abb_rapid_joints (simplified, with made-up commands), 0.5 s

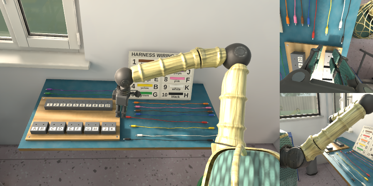R joints 152 50 33 118 -59 -72 16, 617 -298 135, 2 2 -100, -48 88 1, 32. Torso joints 465. Base. Camera 204 245 931, 37 -62 -69, -81 -58 10
MoveAbsJ [152.2,50.0,33.1,118.5,-59.2,-71.7,16.0], v10, fine, tool0;
g_MoveTo 32.3;
Set_torso [465.2];
Set_base [0.0,0.0,0.0];

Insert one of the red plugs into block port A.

MoveAbsJ [150.8,58.6,26.7,118.6,-68.5,-70.8,5.3], v300, fine, tool0;
